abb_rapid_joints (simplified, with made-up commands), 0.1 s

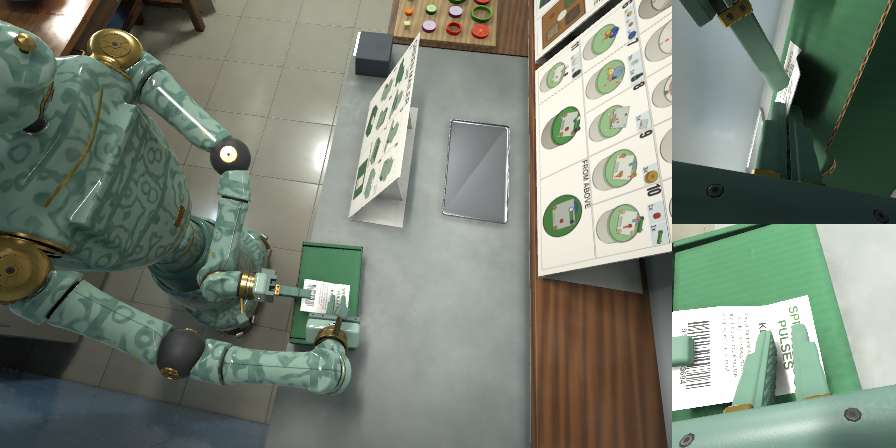R joints 61 18 -25 49 116 -114 -45, 601 -159 96, -4 74 -67, 100 5 0, 14. L joints 72 -21 -111 67 34 -113 58, 523 -154 101, 97 5 -22, -22 -2 -98, 0. Torso joints 347. Base. Camera 657 -303 975, -10 36 -93, 99 16 -4
T_ROB_R: MoveAbsJ [60.8,17.8,-24.6,48.6,115.9,-114.1,-45.1], v10, fine, tool0;
T_ROB_R: g_MoveTo 13.6;
T_ROB_L: MoveAbsJ [71.9,-20.6,-111.0,66.8,34.3,-113.4,57.9], v10, fine, tool0;
T_ROB_L: g_MoveTo 0.0;
Set_torso [346.9];
Set_base [0.0,0.0,0.0];

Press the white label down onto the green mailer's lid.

T_ROB_R: MoveAbsJ [60.7,17.6,-24.6,47.7,115.3,-113.8,-46.0], v40, fine, tool0;
T_ROB_L: MoveAbsJ [72.0,-20.6,-111.0,66.7,34.2,-113.3,57.9], v10, fine, tool0;
Set_base [0.1,0.1,0.0];
